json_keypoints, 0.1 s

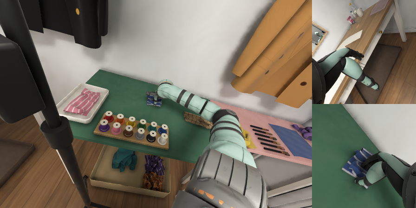R 469 -630 13, 1 -1 -100, 56 -83 1, 39, tips 12 14 105, 17 65 105, 3 65 105. L 666 220 168, 0 0 -100, -99 -16 0, 81, tips 13 10 103, 18 -89 104, 3 -89 105. Base. Head -55 30. Camera 212 -75 498, 31 -71 -63, -78 -57 26
{"right": {"points": [467.4, -628.7, 132.6, 452.4, -605.3, 12.2, 485.3, -653.8, 13.0], "thumb": [12.5, 13.6, 104.5], "index": [17.5, 64.9, 105.2], "middle": [3.3, 64.9, 104.9]}, "left": {"points": [666.4, 220.6, 287.9, 616.5, 212.1, 168.0, 715.8, 228.4, 167.8], "thumb": [12.7, 10.3, 103.3], "index": [17.8, -89.0, 104.3], "middle": [3.4, -89.5, 105.3]}, "base": [0.0, 0.0, 0.000], "head": [-0.961, 0.523]}

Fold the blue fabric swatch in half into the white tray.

{"right": {"points": [468.0, -628.7, 129.6, 452.6, -604.6, 9.4, 486.0, -653.9, 9.9], "thumb": [12.6, 13.4, 104.5], "index": [18.5, 65.8, 105.1], "middle": [3.3, 65.5, 105.1]}, "left": {"points": [666.4, 220.4, 288.0, 616.6, 212.0, 168.1, 715.9, 228.4, 167.9]}}
